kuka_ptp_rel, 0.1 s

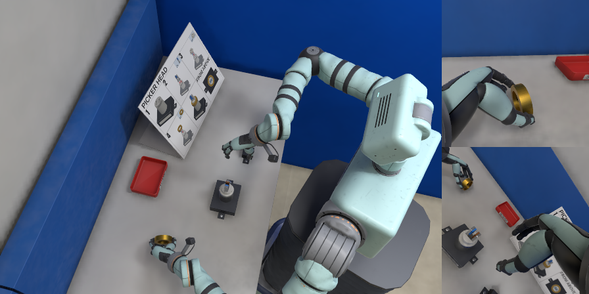R joints 77 30 -71 119 75 -101 106, 389 50 231, 0 -1 -100, 88 48 0, 54, tips 12 6 105, 18 73 106, 4 73 105. L joints 0 50 -18 94 36 -24 86, 470 365 33, 41 -58 -70, -81 -58 0, 35, tips 13 -6 105, 13 -71 106, 5 -37 56. Torso joints 304. Base. Camera 117 615 1397, 25 -42 -87, -83 -56 3

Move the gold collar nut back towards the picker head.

R: GRIP(54.0)
L: PTP_REL {A1 -0.18, A2 0.28, A3 0.47, A4 0.99, A5 0.17, A6 -1.14, A7 0.50}
L: GRIP(20.5)
L: SET_middle({middle_x 0.0, middle_y -0.6, middle_z -1.3})
